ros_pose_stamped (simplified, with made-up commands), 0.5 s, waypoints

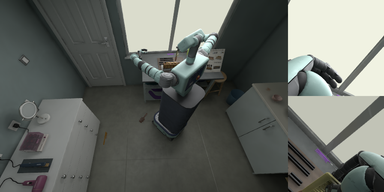R 406 -464 1015, 2 1 -100, 76 -65 1, 0, tips 12 33 104, 18 45 106, 3 45 105. L 599 -80 1115, -47 -88 -13, -89 46 4, 26, tips 12 -20 105, 17 -58 105, 3 -59 105. Base. Camera -330 769 1996, 44 -36 -82, -67 -74 -4
right_pose: {position: {x: 0.4062, y: -0.4642, z: 1.0152}, orientation: {x: -0.909, y: -0.416, z: -0.010, w: 0.002}}
right_gripper: {position: 0.0000}
right_thumb: {thumb_x: 0.0125, thumb_y: 0.0334, thumb_z: 0.1044}
right_index: {index_x: 0.0176, index_y: 0.0446, index_z: 0.1057}
right_middle: {middle_x: 0.0032, middle_y: 0.0455, middle_z: 0.1047}
left_pose: {position: {x: 0.5987, y: -0.0802, z: 1.1152}, orientation: {x: 0.401, y: -0.635, z: 0.328, w: 0.573}}
left_gripper: {position: 0.0261}
left_thumb: {thumb_x: 0.0124, thumb_y: -0.0197, thumb_z: 0.1050}
left_index: {index_x: 0.0174, index_y: -0.0581, index_z: 0.1052}
left_middle: {middle_x: 0.0031, middle_y: -0.0586, middle_z: 0.1054}
base: {forward: 0.0000, left: 0.0000, turn_left: 0.000}

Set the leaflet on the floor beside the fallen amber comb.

right_pose: {position: {x: 0.4058, y: -0.4638, z: 1.0758}, orientation: {x: -0.909, y: -0.416, z: -0.009, w: 0.002}}
right_thumb: {thumb_x: 0.0144, thumb_y: 0.0439, thumb_z: 0.1005}
right_index: {index_x: 0.0170, index_y: 0.0374, index_z: 0.1030}
right_middle: {middle_x: 0.0034, middle_y: 0.0426, middle_z: 0.1033}
left_pose: {position: {x: 0.5985, y: -0.0801, z: 1.1154}, orientation: {x: 0.401, y: -0.635, z: 0.328, w: 0.573}}
left_gripper: {position: 0.0262}
left_thumb: {thumb_x: 0.0122, thumb_y: -0.0197, thumb_z: 0.1050}
left_index: {index_x: 0.0174, index_y: -0.0590, index_z: 0.1050}
left_middle: {middle_x: 0.0030, middle_y: -0.0586, middle_z: 0.1054}
base: {forward: 0.0001, left: -0.0002, turn_left: 0.000}
